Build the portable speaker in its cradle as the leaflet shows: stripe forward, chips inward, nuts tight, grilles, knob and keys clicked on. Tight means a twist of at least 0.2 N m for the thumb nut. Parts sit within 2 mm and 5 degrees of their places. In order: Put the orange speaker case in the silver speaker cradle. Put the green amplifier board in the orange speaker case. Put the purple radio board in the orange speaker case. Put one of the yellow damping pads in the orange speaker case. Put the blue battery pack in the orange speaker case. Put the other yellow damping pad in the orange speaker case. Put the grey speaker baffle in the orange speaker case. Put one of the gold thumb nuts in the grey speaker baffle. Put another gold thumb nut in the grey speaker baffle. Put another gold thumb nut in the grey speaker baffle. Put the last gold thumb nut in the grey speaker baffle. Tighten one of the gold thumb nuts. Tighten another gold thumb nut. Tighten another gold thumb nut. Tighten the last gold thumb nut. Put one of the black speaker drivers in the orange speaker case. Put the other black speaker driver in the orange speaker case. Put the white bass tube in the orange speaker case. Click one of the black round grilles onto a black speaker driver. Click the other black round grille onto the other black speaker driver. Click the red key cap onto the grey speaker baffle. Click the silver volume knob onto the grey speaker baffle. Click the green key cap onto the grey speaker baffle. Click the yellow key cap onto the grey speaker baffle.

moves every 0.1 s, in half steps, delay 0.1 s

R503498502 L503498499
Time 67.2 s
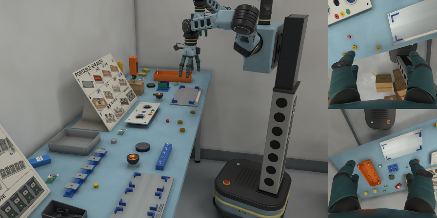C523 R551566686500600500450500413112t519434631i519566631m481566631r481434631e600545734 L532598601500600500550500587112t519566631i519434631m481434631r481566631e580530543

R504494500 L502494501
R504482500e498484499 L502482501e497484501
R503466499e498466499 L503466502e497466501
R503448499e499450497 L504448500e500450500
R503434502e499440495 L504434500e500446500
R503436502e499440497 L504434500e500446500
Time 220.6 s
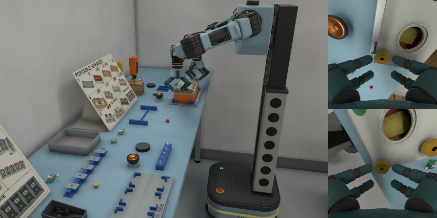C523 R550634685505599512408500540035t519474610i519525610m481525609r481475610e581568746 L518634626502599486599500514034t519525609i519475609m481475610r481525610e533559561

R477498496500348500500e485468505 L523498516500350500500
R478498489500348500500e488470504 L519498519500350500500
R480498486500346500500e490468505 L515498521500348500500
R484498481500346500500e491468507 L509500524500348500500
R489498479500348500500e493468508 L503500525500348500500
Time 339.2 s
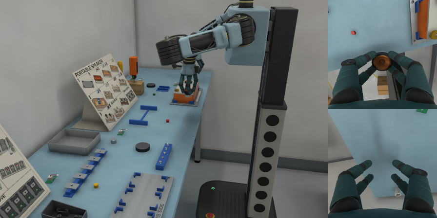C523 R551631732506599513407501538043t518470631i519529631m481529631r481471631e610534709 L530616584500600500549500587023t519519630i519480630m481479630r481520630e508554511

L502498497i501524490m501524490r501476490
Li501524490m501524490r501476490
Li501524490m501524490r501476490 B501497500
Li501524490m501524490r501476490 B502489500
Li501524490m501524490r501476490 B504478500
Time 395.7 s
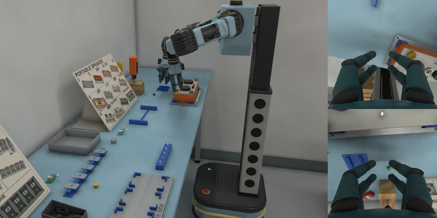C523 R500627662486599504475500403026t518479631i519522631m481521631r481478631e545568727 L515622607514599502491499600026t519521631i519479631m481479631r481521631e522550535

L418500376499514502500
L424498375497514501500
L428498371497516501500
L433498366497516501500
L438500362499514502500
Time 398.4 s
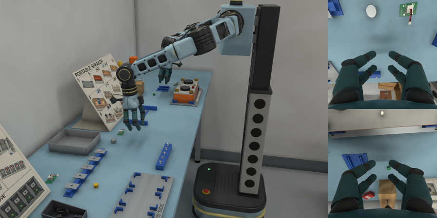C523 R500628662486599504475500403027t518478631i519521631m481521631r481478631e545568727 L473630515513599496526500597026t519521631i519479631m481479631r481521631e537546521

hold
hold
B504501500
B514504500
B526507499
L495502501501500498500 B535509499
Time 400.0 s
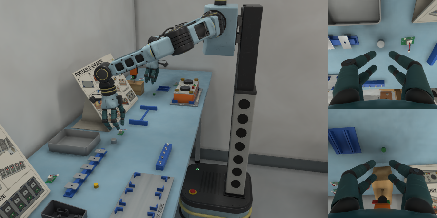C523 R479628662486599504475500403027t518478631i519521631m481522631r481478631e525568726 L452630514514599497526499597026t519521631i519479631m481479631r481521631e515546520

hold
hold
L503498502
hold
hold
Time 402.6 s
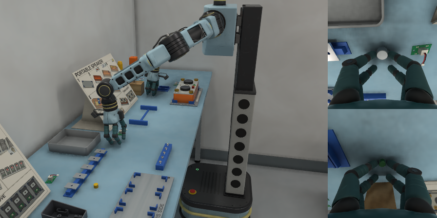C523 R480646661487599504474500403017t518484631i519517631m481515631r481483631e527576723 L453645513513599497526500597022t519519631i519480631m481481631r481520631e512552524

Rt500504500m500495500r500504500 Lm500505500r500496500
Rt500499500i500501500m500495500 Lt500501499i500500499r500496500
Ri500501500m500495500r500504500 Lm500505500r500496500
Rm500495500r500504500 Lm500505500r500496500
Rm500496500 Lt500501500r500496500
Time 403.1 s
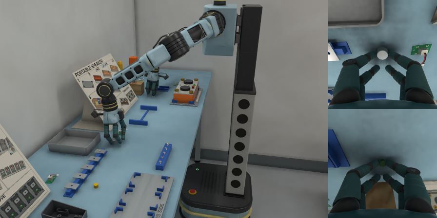C523 R480646661486599504474500403014t518485631i519516631m481508631r481488631e527576723 L453645513513599497526500597023t519519631i519481631m481487631r481514631e512552524

Rr500504500 Lm500505500r500496500
Rr500504500 Lm500505500r500501500
Rr500504500
Rt500501500i500498500m500497499r500502499 Lt500499500i500503499m500502499r500498499
Rt500504499i500493498m500491496r500507497 Lt500495499i500508498m500505497r500491497
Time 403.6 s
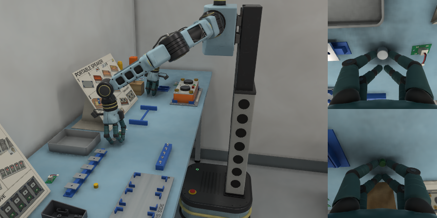C523 R480646661486599504474500403015t518485631i519516631m481506632r481492631e527576723 L453645513513599497526500597023t519520631i519481631m481494631r481512631e512552524

Rt500504500i500496500m500498499r500504499 Lt500496500i500504500m500502500r500496500
Rt500499500i500500501r500501499 Lt500501501i500498501r500497501
Rt500502499i500496498m500494497r500506497 Lt500502500r500498501
Rt500505498i500491496m500489495r500510495 Lr500496500
Rt500506498 Lt500497499i500503499m500502499r500498499
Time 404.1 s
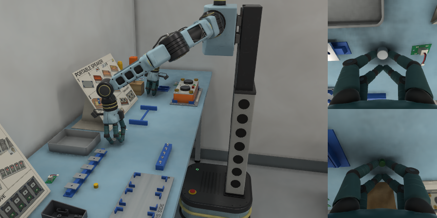C523 R480646661486599504474500403012t518486631i519514631m481505631r481493631e527576723 L453645513513599497526500597023t519520631i519481631m481495631r481509631e512552524

Lt500493498i500509497m500508496r500493496
Lt500496501i500505500m500502500r500496500
Lt500499500i500503499m500503499r500496499
R502496501 L503494502t500497499i500507498m500508497r500492497
R503478502 L503478502t500495497i500510496m500511494r500489494
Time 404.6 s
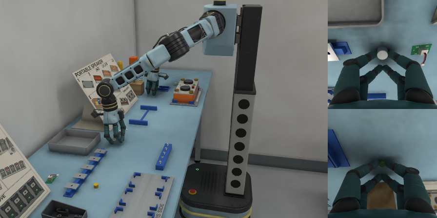C523 R480646661486599504474500403010t518486631i519513630m481505631r481493631e527576723 L453645513513599497526500597020t519518631i519482631m481494632r481508632e512552524

R504456505498504499500 L506456506500502500500r500490495
R514432520496526500500 L513430524502510501500t500494498i500510497m500512495r500489495
R524420538492550498500 L525416548502522501500
R534432553490572497500e528484554 L540428580503538502500m500511495
R539456563489586496500 L552452608505552503500
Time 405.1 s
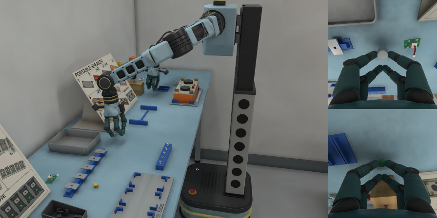C523 R481637663487599503464498407010t518486631i519513630m481505631r481493631e528573727 L454637516513599496530500595019t519518630i519483631m481495631r481507631e517548520

R541478567489592496500 L558474624507560504500
R542488570490594494500 L562486630508562502500
R542490570490596494500 L563490631506564501500
R542492570491596492500 L565490632506564501500
R543492568492596493500 L565490632505564503500
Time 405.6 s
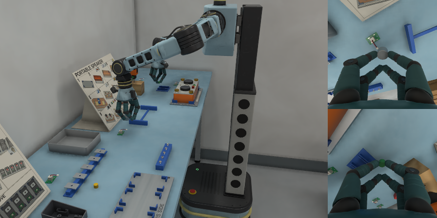C523 R489631676492600501416494446010t518486631i519513630m481505631r481493631e538573738 L464630539508600495564499577019t519518630i519483631m481496631r481507631e525544515

R542492570492596493500 L565490632505564503500
R542492570495596492500 L565490632505564503500
R542492570495596492500e557482541 L564490634503564502500e463506520
R543492568496596491500 L564492634503564502500e451510527
R543492568496594491500 L563490631501564503500e440508534
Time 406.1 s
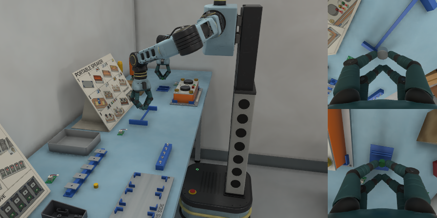C523 R498629690497600500401497510010t518486631i519513630m481505631r481493631e550572747 L477628566503600495591499541019t519518630i519483631m481496631r481507631e523545516

R543492568498594492500 L563490631501564503500
R543490568499594490500 L563490631501564503500
R543490568501596491500 L564490630501564503500
R541490567502596489500 L564490630501564503500
R543492568502596489500 L563490629499564502500
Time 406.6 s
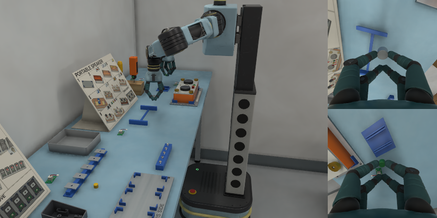C523 R506628703502600498428504569010t518486631i519513630m481505631r481493631e563567754 L489627592499600494600501497019t519518630i519483631m481496631r481507631e509548526

R543492568503596488500 L563492629499564502500
R543492568504594489500 L563492629496564502500
R541492567504594489500 L564490630496564502500
R541492567506594487500 L564490630496564502500e441514652
R541490564507594488500 L564490630496564502500
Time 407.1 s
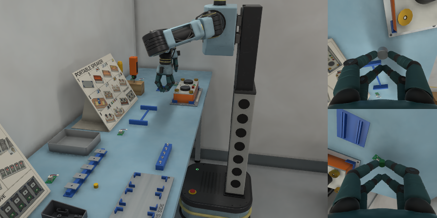C523 R514626717508600496487505599010t518486631i519513630m481505631r481493631e574558759 L501625619494600493589502454019t519518630i519483631m481496631r481507631e492554549

R538490558507584488500 L563490629496564502500
R530492546506568490500 L562490626496562502500
R521494531504544493500 L557492611496554502500
L546492591497544501500
Ri500495498m500491496r500508496 L530494558499530502500
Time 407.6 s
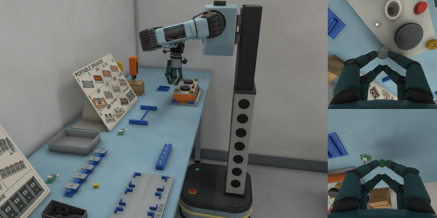C523 R521625728513599494541501591010t518486631i519513630m481505631r481493631e582549761 L513623645489599492561500421019t519518630i519483631m481496631r481507631e486555581

Rt500503499i500498500m500494498r500505498 L516496528500516500500
Rt500502499m500495498
hold
hold
hold
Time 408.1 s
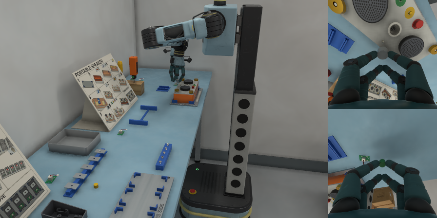C523 R521625729513599494544500590011t518487630i519514631m481505631r481493631e582549761 L516623652488599493550500414019t519518630i519483631m481496631r481507631e487555590

hold
hold
R501498494 L501500494
hold
hold
L500500496
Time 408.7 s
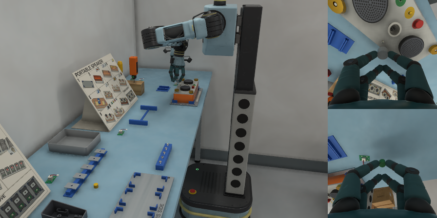C523 R521625729513599494544500590011t518487630i519514631m481505631r481493631e582549761 L516623652488599493550500414019t519518630i519483631m481496631r481507631e487555590

hold
hold
L515508507
Ri500496498 L527516514
L527516514
L517512506
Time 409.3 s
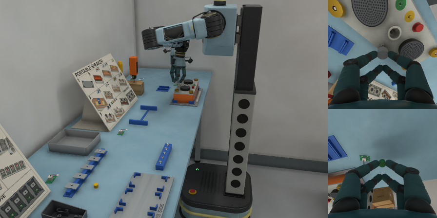C523 R521625729513599494544500590011t518486630i519514631m481505631r481493631e582549761 L518625653488599493551500414019t519518630i519483631m481496631r481507631e488556591

L509514501
L504520498
L501518498
hold
hold
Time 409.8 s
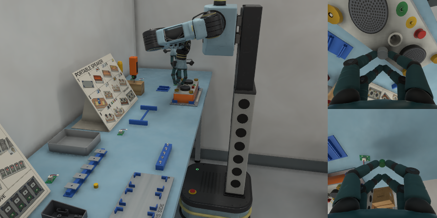C523 R521625729513599494544500590011t518486630i519514630m481505631r481493631e582549761 L520628654488599493551500414019t519518630i519483631m481496631r481507631e489558593

hold
L502500497
hold
hold
L501506498t500492498i500513495m500514493r500486494
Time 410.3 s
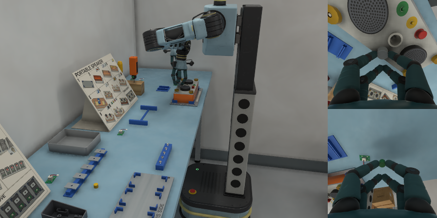C523 R521625729513599494544500590011t518486630i519514630m481505631r481493631e582549761 L520628654488599493550500414019t519518630i519483631m481496631r481507631e489558593

L501512498t500487495i500522490m500522487r500478488
L501516498t500482493i500528486m500528482r500472483
L502516497m500528481r500472482
L502514497i500528486
R501500498
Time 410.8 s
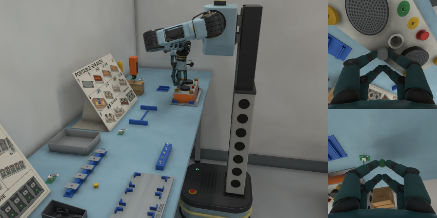C523 R521625729513599494544500590011t518486630i519514630m481505631r481493631e582549761 L520630654488599493550500414017t519517630i519484630m481496631r481506631e489559593

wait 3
L501502498t500488496i500521492m500521488r500478488
L501494498t500491497i500515494m500516491r500483491
L501490498t500494499i500511497m500513494r500487494
L501486498t500496499i500509497m500510495r500490495
Lt500496499i500507498m500508496r500492496
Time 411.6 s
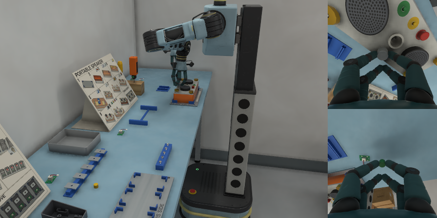C523 R521625729513599494544500590011t518486630i519514630m481505631r481493631e582549761 L520630654488599493551500414018t519518630i519483631m481496631r481507631e489559593

Lt500497499i500506498m500507497r500493497
Li500505498m500506497r500494497
L502494497t500498500i500504499m500505498r500495498
hold
Li500503499m500504498
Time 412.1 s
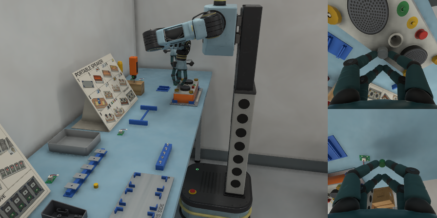C523 R521625729513599494544500590011t518486630i519514630m481505631r481493631e582549761 L520628654488599493550500414020t519519631i519482631m481495632r481508631e489558593

R513496506500502500500 Lt500499499i500502499m500502499r500498499
R532492521502506501500 Lt500500499i500501500m500501500r500499500
R559486542502512501500 L500488493t500502500i500498500m500498500r500502500
R581482563502516501500 L495468485501496498500t500504500i500496500m500496500r500504500
R599478576500520500500 L483460462503484499500t500510500i500490499m500485499r500516499
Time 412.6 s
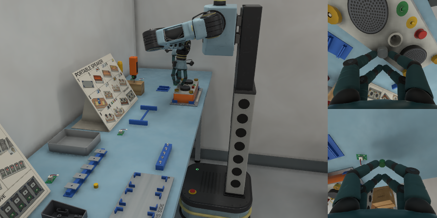C523 R525624732512599494546500589011t518486630i519514630m481505631r481493631e586543761 L520628654488599493550500414022t519520631i519481631m481494632r481508632e488558593

R608476581500520500500e577374465 L464470424503468499500t500507500i500492499m500481499r500516499
R601474577500520500500 L447484394504454498500t500502500i500496500e489490374
R588476567500518500500 L440494375504448498500r500507500
R566482549500514500500 L437498369504444498500i500501500r500503500
L435500368503442499500i500501500
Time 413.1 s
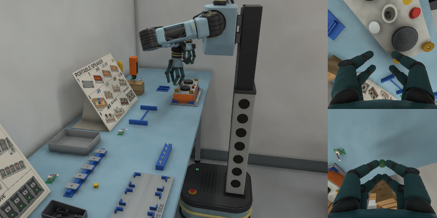C523 R544620747511599492557500582011t518486630i519513630m481505631r481493631e600520755 L512623640491599493568501426036t519526631i519473631m481476631r481524631e486555575

R518496513 L435500368501442498500
L436502366501442498500
L436500366499442497500
L436500366499442497500
L436500366499442497500
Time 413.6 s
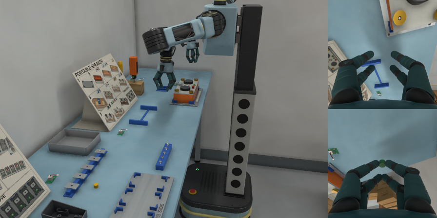C523 R549619751511599491560500580011t518486630i519513630m481505631r481493631e603516753 L499623613495600493591501458035t519525631i519474631m481474631r481526631e495551543

L436500366498444499500
L436500366498444499500
L435500368498442499500
L435500368498442499500
L435500368496442500500
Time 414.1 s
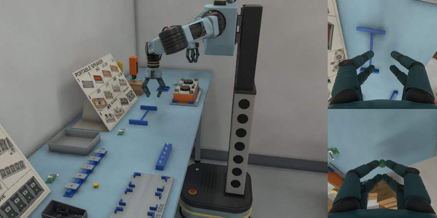C523 R549619751511599492560500580011t518486630i519513630m481505631r481493631e603516753 L486623587501600492600499497035t519525631i519474631m481474631r481526631e512546523

L436500366496444500500
L437500369496444500500
L435500368496444500500
L437498369496444500500
L437502369493444500500
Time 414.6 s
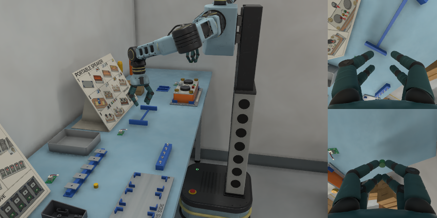C523 R549619751511599492560500580011t518486630i519513630m481505631r481493631e603516753 L473623560505600492593498536035t519525631i519474631m481474631r481526631e523544516

L437510371493444500500
L444526387493450500500
L457544413495462501500
L473548444496476500500
L487534471
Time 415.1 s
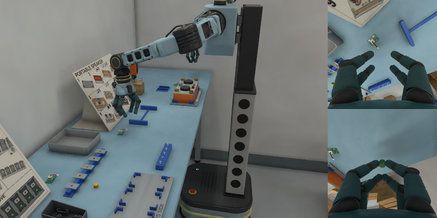C523 R549619751511599492560500580011t518486630i519513630m481505631r481493631e603516753 L461626536510599491574499567035t519525631i519474631m481474631r481526631e523544516

hold
hold
hold
L502500501499500502500
hold
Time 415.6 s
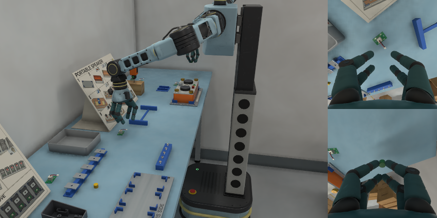C523 R549619751511599492560500580011t518486630i519513630m481505631r481493631e603516753 L459631532510599490570500571035t519525631i519474631m481474631r481526631e521546517

hold
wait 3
R503500502 L502498501
hold
hold
hold
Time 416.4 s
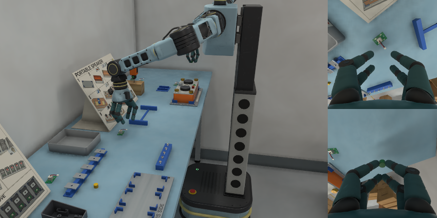C523 R549619751511599492560500580011t518486630i519513630m481505631r481493631e603516753 L459631532510599490570500571035t519525631i519474631m481474631r481526631e521546517

hold
B500502500
B498508500
B496518500
B494527500
B492536499
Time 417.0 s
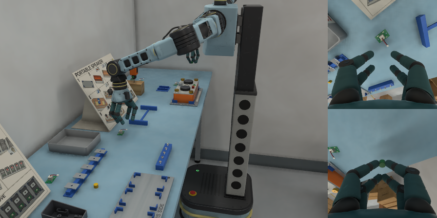C523 R549619747511599491560501580011t518486630i519513630m481505631r481493631e603516749 L459630528510599489570501571035t519525631i519474631m481474631r481526631e521546513

B490543499
B489550500
B488555500
B487560499
B486563499
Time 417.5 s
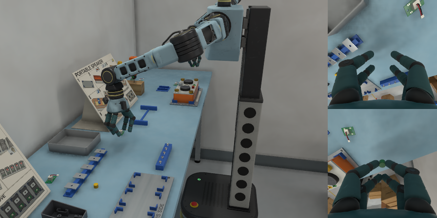C523 R550619720511599491560500580011t518486630i519513630m481505631r481493631e603516724 L459631501510599490570500571035t519525631i519474631m481474631r481526631e521546488

B486564500
B486564500
B486563499
B487561499
B488556499
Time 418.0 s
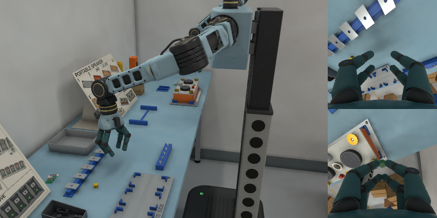C523 R550619684511599492561500579011t518486630i519513630m481505631r481493631e603516689 L459631466510599490571500571035t519525631i519474631m481474631r481526631e521546453

B489551500
B490545500
B492537500
B493528499
B495520500
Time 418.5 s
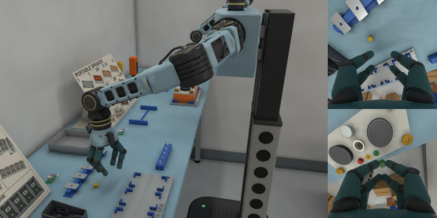C523 R550618658511599492561500579011t518486630i519513630m481505631r481493631e603516662 L459631440510599490571500571035t519525631i519474631m481474631r481526631e520546427

B498511500
hold
hold
hold
hold
